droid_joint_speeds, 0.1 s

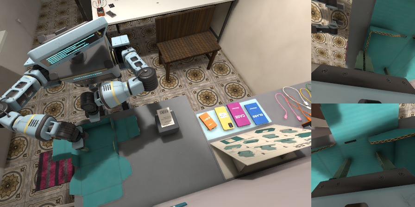R joints 138 26 -108 96 -77 78 -24, 523 -101 14, 0 1 -100, -100 -2 0, 78. L joints 137 19 -94 109 -78 79 1, 427 -2 63, 2 -14 -99, 100 2 2, 3. Torso joints 321. Base. Camera 856 265 862, -48 10 -87, 28 96 -4

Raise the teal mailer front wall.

[0.00, 0.00, 0.00, 0.00, 0.00, 0.00, 0.00, 0.29, 0.00, 0.00, 0.00, 0.00, 0.00, 0.00, 0.00, 1.00, 0.000, 0.000, 0.000, 0.00]
